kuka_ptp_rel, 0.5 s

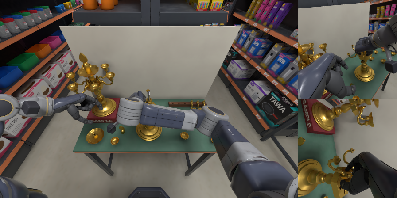R joints -1 65 -74 100 15 -108 35, 469 30 224, 29 -45 -84, 86 51 3, 15, tips 15 25 124, 15 68 125, 6 43 72, -10 40 65, -22 40 58. L joints 91 64 -70 118 103 -71 5, 386 212 292, -6 -52 -85, -90 40 -18, 32, tips 15 -14 124, 15 -79 125, 6 -43 74, -10 -40 66, -21 -39 59. Torso joints 593. Base. Head 0 47. Camera 113 2 674, 68 0 -73, 0 -100 0

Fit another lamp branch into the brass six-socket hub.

R: PTP_REL {A1 -4.47, A2 6.09, A3 5.02, A4 0.28, A5 4.63, A6 -5.28, A7 -1.73}
R: SET_middle({middle_x 0.3, middle_y -0.1, middle_z 1.5})
R: SET_ring({ring_x 0.1, ring_y 1.0, ring_z 0.8})
R: SET_little({little_x 0.0, little_y -1.0, little_z 1.1})
L: PTP_REL {A1 -0.09, A2 0.13, A3 0.13, A4 0.03, A5 0.06, A6 0.00, A7 0.16}
L: GRIP(32.0)
